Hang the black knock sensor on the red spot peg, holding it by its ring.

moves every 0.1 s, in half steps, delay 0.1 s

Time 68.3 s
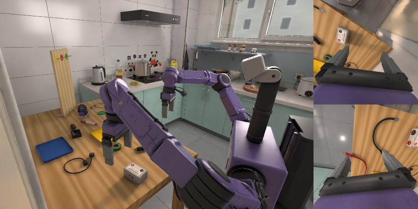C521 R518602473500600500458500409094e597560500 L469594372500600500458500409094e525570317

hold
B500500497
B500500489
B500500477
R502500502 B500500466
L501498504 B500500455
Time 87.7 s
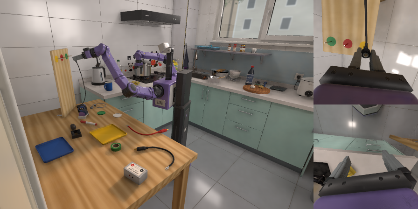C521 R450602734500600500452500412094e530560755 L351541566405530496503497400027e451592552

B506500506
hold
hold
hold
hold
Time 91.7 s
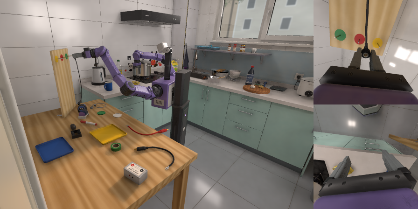C521 R448602733500600500453500412094e527560756 L345538583401514493508503400027e449590555

hold
hold
hold
hold
hold
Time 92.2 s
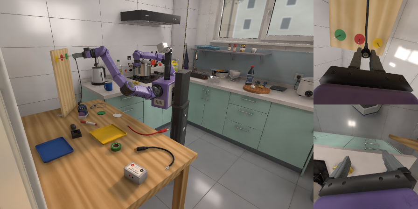C521 R448602733500600500453500412094e527560756 L345538583401514493508503400027e449590555

hold
hold
hold
hold
hold
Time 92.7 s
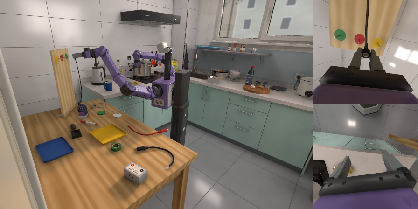C521 R448602733500600500453500412094e527560756 L345538583401514493508503400027e449590555

hold
hold
hold
hold
hold
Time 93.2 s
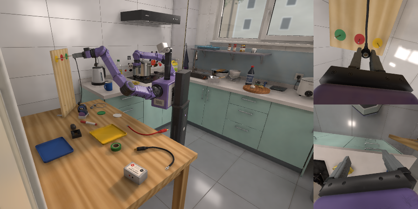C521 R448602733500600500453500412094e527560756 L345538583401515493508503400027e449590555

L489502512
L475506523
L462508533
L457510532
L460508524
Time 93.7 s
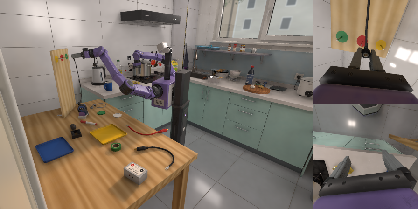C521 R448602733500600500453500412094e527560756 L338539588401515493508503400027e446587559

L466506515
L474504507
L481502504
hold
L496500501
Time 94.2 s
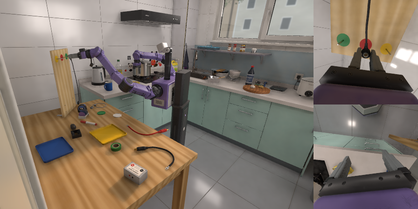C521 R448602733500600500453500412094e527560756 L333540589401515493508503400027e444585562

hold
hold
hold
hold
hold
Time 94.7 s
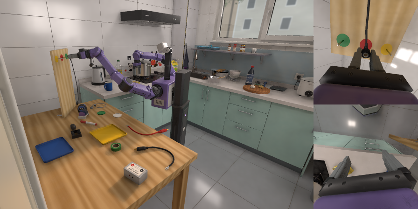C521 R448602733500600500453500412094e527560756 L333540589401514493508503400027e444585562

hold
hold
hold
hold
L496500499
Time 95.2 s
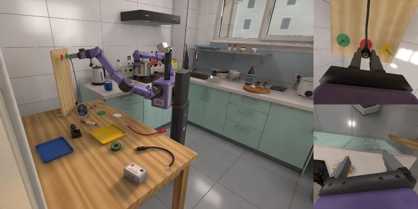C521 R448602733500600500453500412094e527560756 L333540589401514493508503400027e444585562

L492500498
L488500499
L484502501
L478502499
L472504498
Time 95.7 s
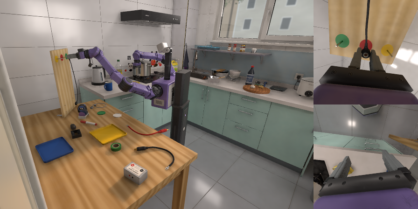C521 R448602733500600500453500412094e527560756 L330541589401515493508503400027e443584564

L466504497
L466506497
L470504498500500502500
L478504499
L486502499
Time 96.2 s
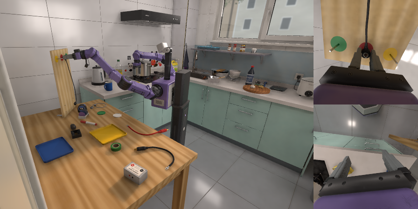C521 R448602733500600500453500412094e527560756 L323542589401514493508503400027e441583568

hold
hold
hold
hold
hold
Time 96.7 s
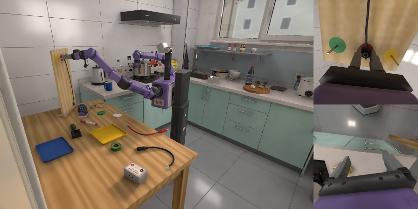C521 R448602733500600500453500412094e527560756 L322542589401514493508503400027e441582569

hold
hold
L502498500500500500529
hold
L500500500
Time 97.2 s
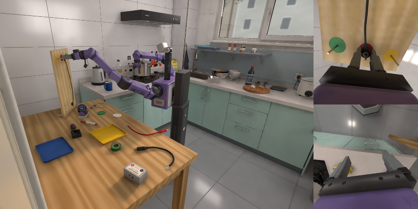C521 R448602733500600500453500412094e527560756 L322542589401514493508503400056e441582569

hold
hold
L516498501
L542494503e512516472
L573488505e522524456
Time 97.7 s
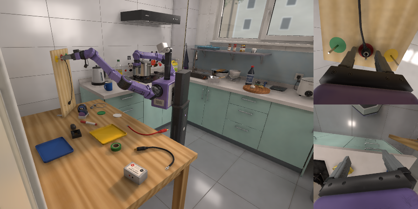C521 R447602733500600500453500412094e527560756 L324542589401514493507503400056e442583567

L595484506
L603482507
L601484507
L587488506
L571490505
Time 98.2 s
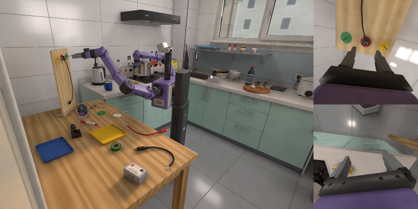C521 R448602733500600500453500412094e527560756 L346539590401513493507503400056e448589556

L546494504
L524496503
hold
hold
hold
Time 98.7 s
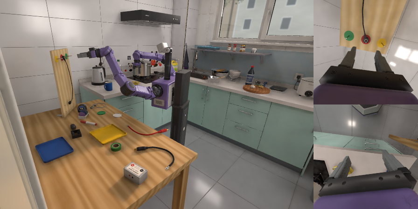C521 R448602733500600500453500412094e527560756 L351538591401514493507503400056e449590555

hold
hold
hold
hold
hold
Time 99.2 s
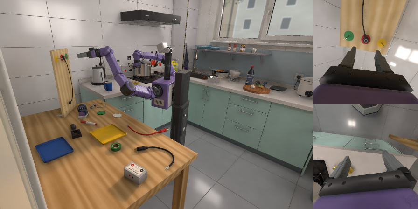C521 R448602733500600500453500412094e527560756 L351538591401514493508503400056e449590555

hold
hold
hold
hold
hold
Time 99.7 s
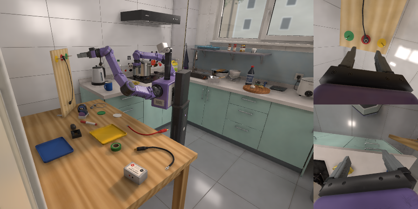C521 R448602733500600500453500412094e527560756 L351538591401514493507503400056e449590555

hold
hold
hold
hold
hold
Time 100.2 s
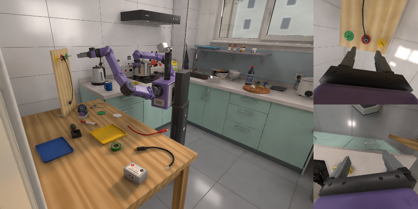C521 R448602733500600500453500412094e527560756 L351538591401514493507503400056e449590555

done
